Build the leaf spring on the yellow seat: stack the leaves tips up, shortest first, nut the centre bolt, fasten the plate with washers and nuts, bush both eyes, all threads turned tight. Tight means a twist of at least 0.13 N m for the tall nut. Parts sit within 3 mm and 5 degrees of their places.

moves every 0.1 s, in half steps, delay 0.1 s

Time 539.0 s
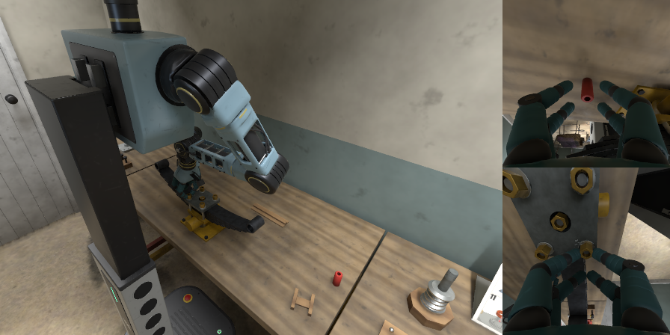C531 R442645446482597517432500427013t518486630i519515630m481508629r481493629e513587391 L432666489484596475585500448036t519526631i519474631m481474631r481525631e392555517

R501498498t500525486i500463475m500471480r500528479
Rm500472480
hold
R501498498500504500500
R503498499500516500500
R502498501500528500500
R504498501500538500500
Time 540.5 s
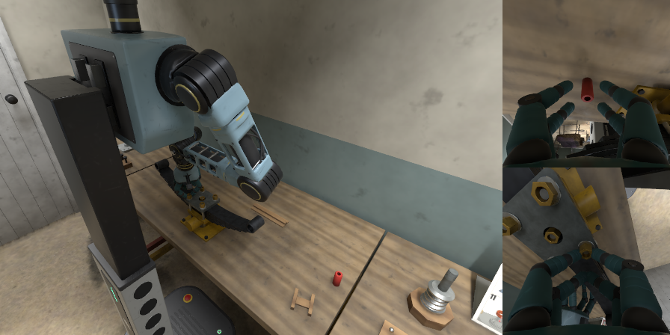C531 R444645447491597523406500465010t517487629i519513630m481505627r481496627e508590388 L432666489484596475585500448036t519526631i519474631m481474631r481525631e392555517

R504498499500546500500
R504498499500546500500
R504498499500544500500
R503498497500532500500
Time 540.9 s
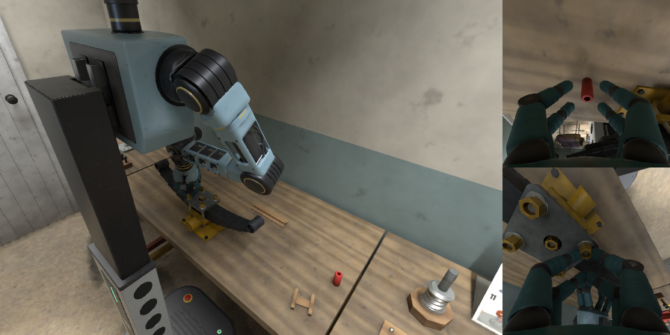C531 R445645447498597524400500492011t517487630i519513630m481505627r481496627e510588392 L432666489484596475585500448036t519526631i519474631m481474631r481525631e392555517

hold
hold
R499498496
R500498494500502500500
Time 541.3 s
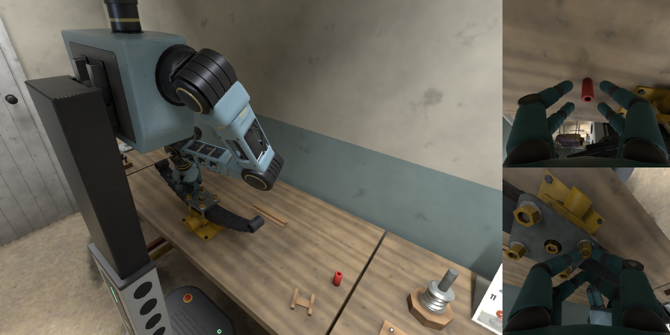C531 R445645448501597525400500506010t517487630i519513630m481505627r481496627e510587395 L432666490485596475585500448036t519526631i519474631m481474631r481525631e392555517

hold
R498498489
hold
Rt500512495i499480490m500484491r500515491e506492513
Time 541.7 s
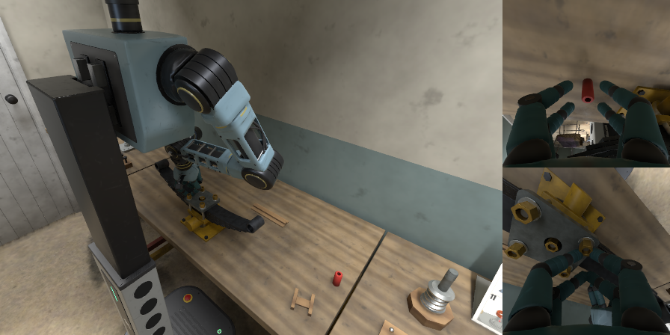C531 R446645449501597525400500507007t518489629i519511630m481505627r481496627e510587395 L432666490484595475585500448036t519526631i519474631m481474631r481525631e392555517

R498496489t500499500i500501500m500499500r500499500
Rt500498500i500502500m500502500r500498500
R498498489t500497500i500504500m500504500r500497500
hold
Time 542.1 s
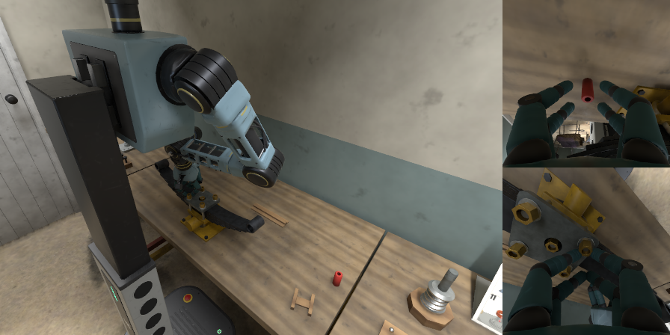C531 R446645449502597525400500507010t518487630i519513630m481506628r481494628e511586396 L432666490484595475585500448036t519526631i519474631m481474631r481525631e392555517

hold
hold
Rt500501499
hold
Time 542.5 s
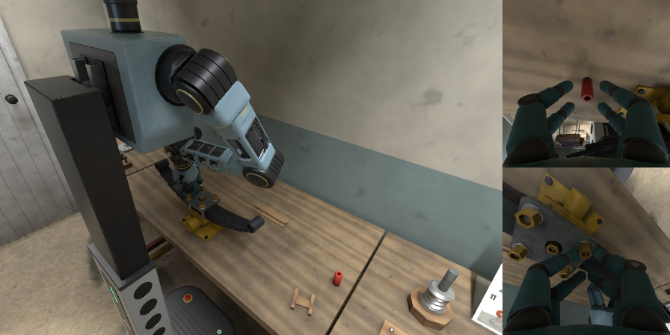C531 R445645447501597525400500507017t518484630i519517630m481510628r481492628e511586396 L432666489485596475585500448036t519526631i519474631m481474631r481525631e392555517

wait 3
Rt501502499
hold
hold
R499500497501492498500
R498500495501480498500
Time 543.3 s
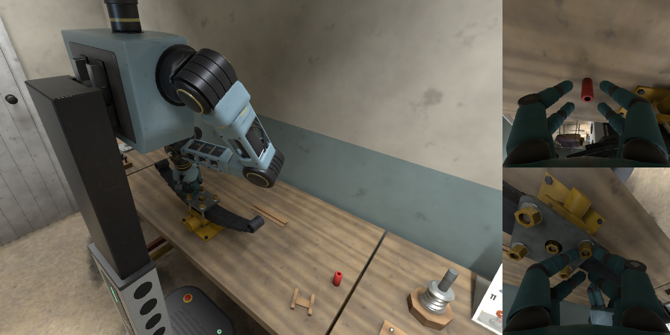C531 R445645448501597524400500507017t519484629i519517630m481510628r481492628e511586396 L432666490484596475585500448036t519526631i519474631m481474631r481525631e392555517

R496500494501468498500i500499499
R496500494500460500500t499502500
R495498496500458500500
R495498496500456500500i500499500
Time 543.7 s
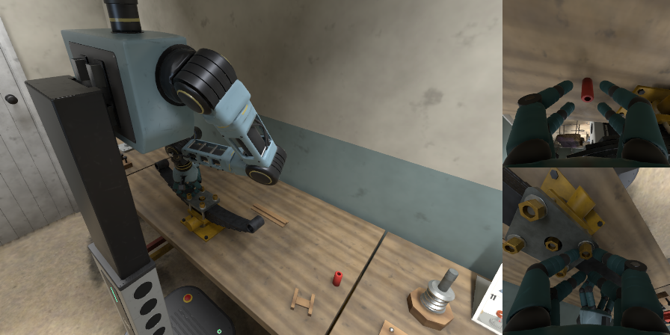C531 R445645447499597525400501493016t518484629i519516630m481510628r481492628e512585397 L432666490485596475585500448036t519526631i519474631m481474631r481525631e392555517

R495498496500464500500t501495502i500503501m500502503r500497503
R497500497500476500500t501495502
hold
R499500497t500504499i500493498m500497499r500503499
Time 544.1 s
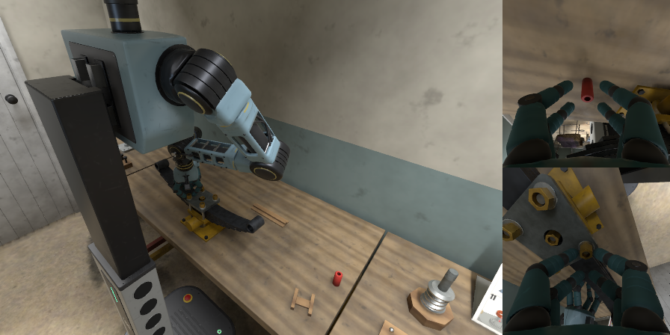C531 R444645447493597524404501471021t519481631i519518631m481512630r481489630e515583399 L432666489484596475585500448036t519526631i519474631m481474631r481525631e392555517

Rt500516494i500477490m500481490r500519490
Rt500505500i500497501m500500501r500500501
Rt500497502i500504502m500501503r500500503
Rt500496501m500502503
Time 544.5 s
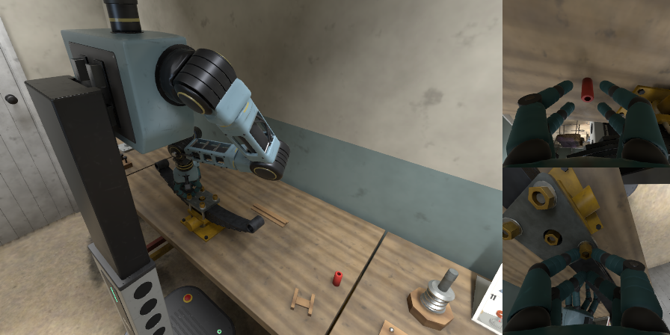C531 R444645447493597524404501470013t519485630i519514629m481506628r481494628e515582399 L432666489485596475585500448036t519526631i519474631m481474631r481525631e392555517

Rm500498501r500502501
Rt500499500m500496500r500504500
Rt500506498i500491497m500492497r500508496
Rt500517493i500475488m500478487r500522486
R501500498500506500500t500504500i500495500m500497500r500502500
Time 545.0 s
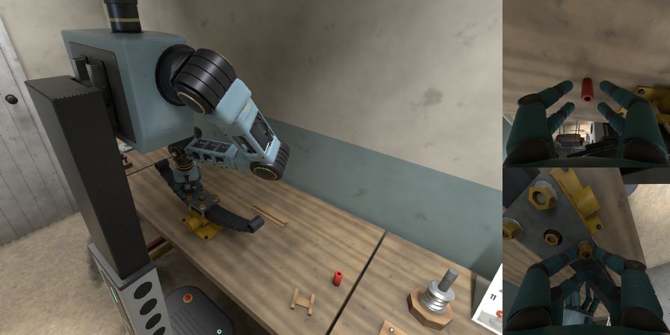C531 R444645447493597524404501471020t519482631i519517631m481508631r481494631e515582399 L432666489484596475585500448036t519526631i519474631m481474631r481525631e392555517

R503500499500518500500t500503499i500492497m500491496r500509496
R505498498500528500500t500513494i500478489m500477486r500523486
R505500498500534500500t500523487i500464476m500464472r500536472
R504500499500536500500t500524486i500463474m500463470r500536470
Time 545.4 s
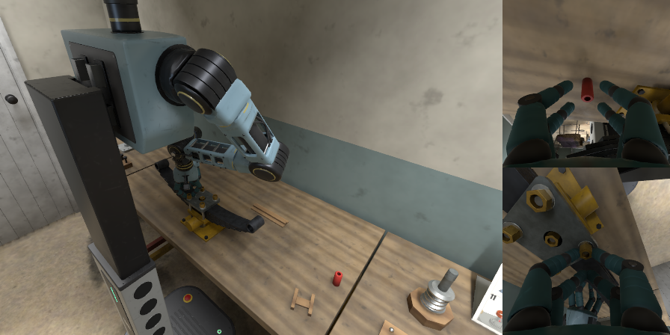C531 R444645447495597524403500477012t519485630i519514630m481506631r481495631e514583399 L432666489485596475585500448036t519526631i519474631m481474631r481525631e392555517

R505498498500536500500t500523487i500463475m500464471r500536471
R503498497502530501500
hold
R501498498
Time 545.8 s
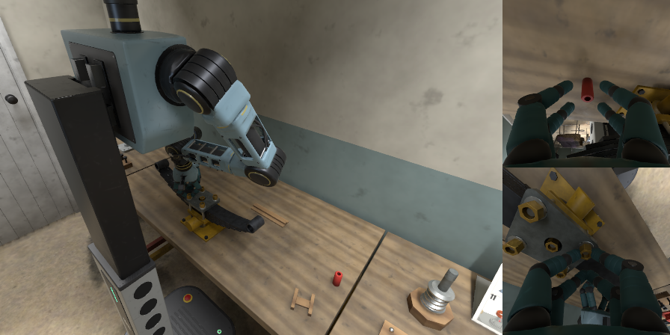C531 R445645447499597524400500494011t518486629i519513630m481505630r481496630e512586396 L432666489485596475585500448036t519526631i519474631m481474631r481525631e392555517

R501498498
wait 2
R501498498501508498500
R503498499501516498500
R503498499500522500500
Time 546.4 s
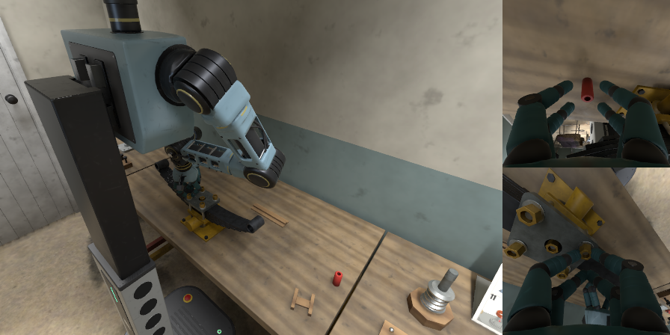C531 R445645447500597525400500500011t517486629i519513630m481505630r481496630e511586396 L432666489485596475585500448036t519526631i519474631m481474631r481525631e392555517

R503498497500526500500
R503498497500524500500
hold
hold
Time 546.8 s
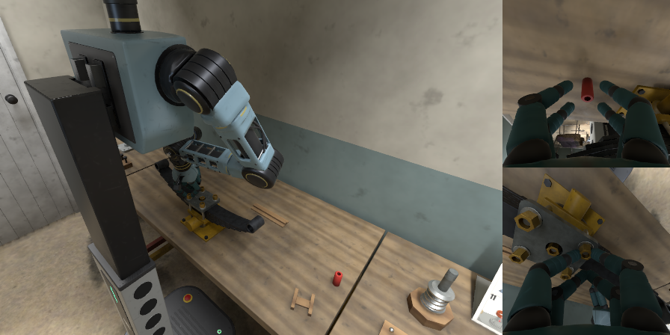C531 R445645447503597525401500510011t517486629i519513630m481505630r481496630e510586396 L432666489485596475585500448036t519526631i519474631m481474631r481525631e392555517

R501498498i499464475
Ri499464475
Ri498464475
Rt501518491i499471483m500471480r500529480e504494512
Rt501506498i499489496m500489495r500511495
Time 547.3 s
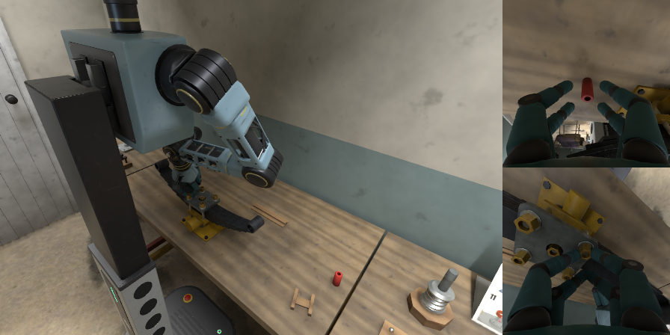C531 R446645447504597525401500515011t517486629i519513630m481505630r481496630e510586397 L432666489485596475585500448036t519526631i519474631m481474631r481525631e392555517

R501496498t500499500i500501500m500501500r500499500
Rt500497500i500503500m500503500r500497500
R501492498t500495500i500505500m500505500r500495500
R501478498t501493501i500506500m500511500r500487500
